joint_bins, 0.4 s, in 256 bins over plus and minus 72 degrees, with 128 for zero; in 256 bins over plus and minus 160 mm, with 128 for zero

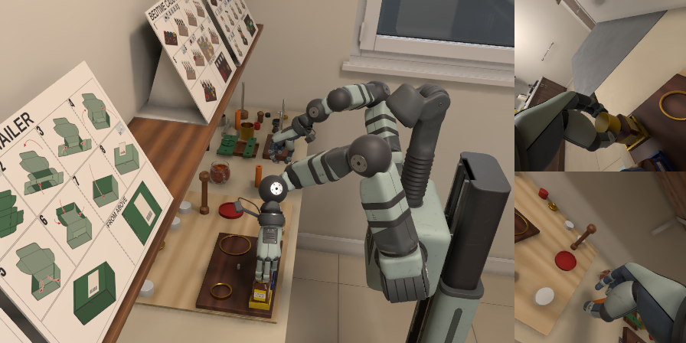R joints 167 57 56 129 82 -15 -18, 401 -277 181, 0 1 -100, 99 -13 0, 15, tips 13 20 104, 13 58 105, 5 37 62, -8 34 55. L joints 161 -9 33 112 65 -56 77, 392 184 122, -1 1 -100, 11 -99 -1, 27, tips 12 -18 104, 20 -57 105, 5 -57 105, -9 -35 48. Torso joints 533. Base. Camera 321 1165 977, 9 -86 -51, -99 -14 6

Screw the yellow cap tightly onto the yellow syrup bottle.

128 128 128 128 128 128 128 48 128 128 128 128 128 128 128 128 128 128 128 128 131 164 153 159 135 180 83 36 129 126 127 128 130 128 128 129 127 128 128 128 128 128 128 128
